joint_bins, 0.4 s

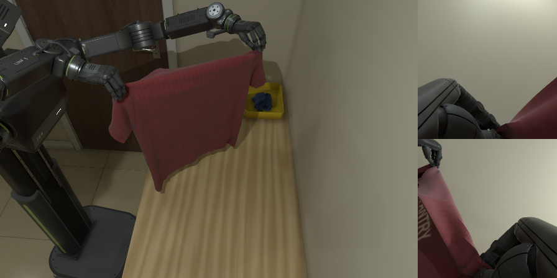R joints 148 23 -100 127 76 -79 104, 414 14 662, 47 4 -88, 88 8 47, 0, tips 12 32 105, 19 42 105, 3 41 106, -11 39 103, -23 40 92. L joints 91 38 -58 39 126 -41 -56, 766 310 661, 66 -42 -62, -52 33 -79, 0, tips 13 -30 106, 18 -41 105, 3 -39 106, -10 -38 103, -23 -40 92. Torso joints 927. Base. Camera 801 -608 1265, -14 64 -76, 98 22 1

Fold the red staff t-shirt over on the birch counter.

129 127 129 128 129 127 129 0 128 128 128 128 128 128 128 128 128 128 128 128 128 128 128 128 130 128 131 128 129 129 0 128 128 128 128 128 128 128 128 128 128 128 128 128 128 128 128 159 111 83
